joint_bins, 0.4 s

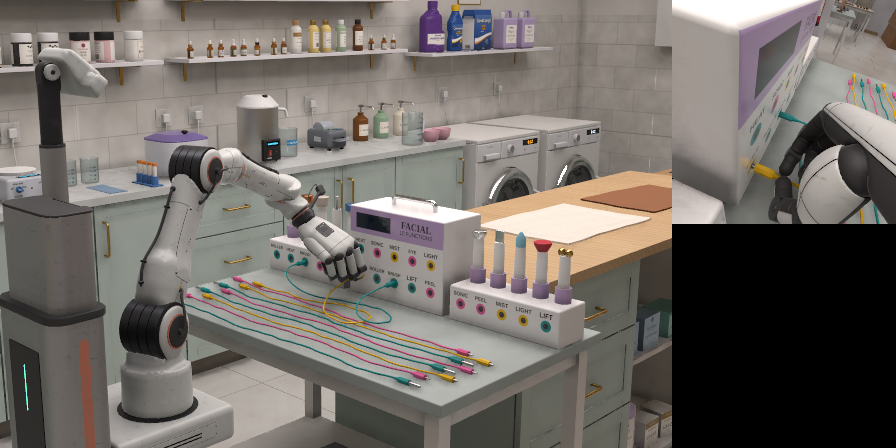R joints -20 24 89 -67 81 110, 713 65 49, 36 2 -93, 1 -100 -2, 0, tips 24 55 155, 26 78 157, 9 61 104, -14 57 93, -30 55 84. Torso joints 309. Base. Camera -1011 -1597 746, 69 69 -22, 70 -71 0

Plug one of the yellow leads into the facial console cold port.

128 127 129 128 128 128 0 128 128 127 128 127 127 128 128 128 128 128 128 128 128 128 128 128 128 128
